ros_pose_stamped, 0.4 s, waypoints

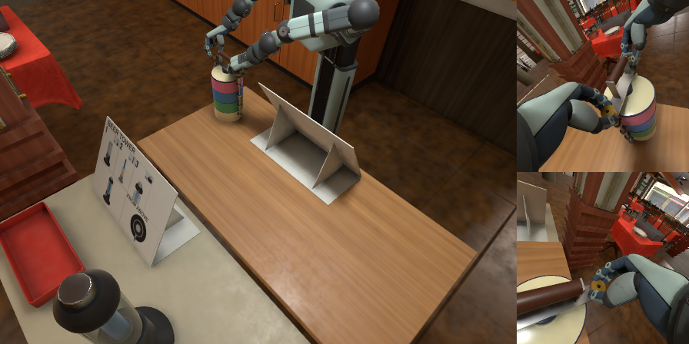R 517 -19 251, 23 30 -93, 80 -60 1, 14, tips 12 22 104, 21 47 105, 5 51 105, -8 36 47. L 478 127 250, -15 -36 -92, -91 41 -1, 16, tips 13 -25 105, 21 -53 106, 5 -54 105, -8 -36 47. Base. Camera 929 1106 979, -31 -55 -77, -89 46 2
right_pose: {position: {x: 0.5175, y: -0.0187, z: 0.2509}, orientation: {x: -0.878, y: -0.439, z: -0.173, w: 0.083}}
right_gripper: {position: 0.0144}
right_thumb: {thumb_x: 0.0119, thumb_y: 0.0219, thumb_z: 0.1042}
right_index: {index_x: 0.0210, index_y: 0.0468, index_z: 0.1049}
right_middle: {middle_x: 0.0046, middle_y: 0.0511, middle_z: 0.1051}
right_ring: {ring_x: -0.0081, ring_y: 0.0358, ring_z: 0.0471}
left_pose: {position: {x: 0.4776, y: 0.1274, z: 0.2500}, orientation: {x: 0.532, y: -0.823, z: 0.112, w: 0.162}}
left_gripper: {position: 0.0156}
left_thumb: {thumb_x: 0.0135, thumb_y: -0.0253, thumb_z: 0.1046}
left_index: {index_x: 0.0209, index_y: -0.0531, index_z: 0.1057}
left_middle: {middle_x: 0.0053, middle_y: -0.0539, middle_z: 0.1047}
left_ring: {ring_x: -0.0083, ring_y: -0.0362, ring_z: 0.0467}
base: {forward: 0.0000, left: 0.0000, turn_left: 0.000}

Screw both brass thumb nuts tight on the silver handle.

right_pose: {position: {x: 0.5168, y: -0.0190, z: 0.2519}, orientation: {x: -0.880, y: -0.434, z: -0.173, w: 0.082}}
right_gripper: {position: 0.0161}
right_thumb: {thumb_x: 0.0119, thumb_y: 0.0208, thumb_z: 0.1042}
right_index: {index_x: 0.0210, index_y: 0.0480, index_z: 0.1050}
right_middle: {middle_x: 0.0047, middle_y: 0.0521, middle_z: 0.1052}
right_ring: {ring_x: -0.0081, ring_y: 0.0351, ring_z: 0.0477}
left_pose: {position: {x: 0.4760, y: 0.1275, z: 0.2502}, orientation: {x: 0.528, y: -0.826, z: 0.112, w: 0.164}}
left_gripper: {position: 0.0173}
left_thumb: {thumb_x: 0.0135, thumb_y: -0.0242, thumb_z: 0.1047}
left_index: {index_x: 0.0209, index_y: -0.0544, index_z: 0.1059}
left_middle: {middle_x: 0.0053, middle_y: -0.0550, middle_z: 0.1048}
left_ring: {ring_x: -0.0083, ring_y: -0.0363, ring_z: 0.0466}
base: {forward: -0.0001, left: 0.0000, turn_left: 0.000}
